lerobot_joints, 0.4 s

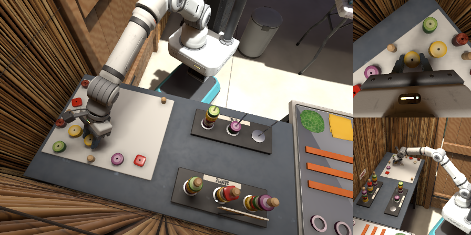R joints -8 45 66 -15 38 -153, 840 72 31, 52 -9 -85, -17 -99 1, 40. Torso joints 348. Camera 857 415 665, -39 -22 -89, -60 80 6
{"j1.pos": -7.9, "j2.pos": 45.3, "j3.pos": 66.4, "j4.pos": -15.4, "j5.pos": 38.4, "j6.pos": -153.0, "grip.pos": 37, "t1.pos": 348.4}

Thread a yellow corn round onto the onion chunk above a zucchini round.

{"j1.pos": -10.0, "j2.pos": 36.9, "j3.pos": 73.5, "j4.pos": -15.2, "j5.pos": 39.7, "j6.pos": -153.2, "grip.pos": 34, "t1.pos": 348.4}
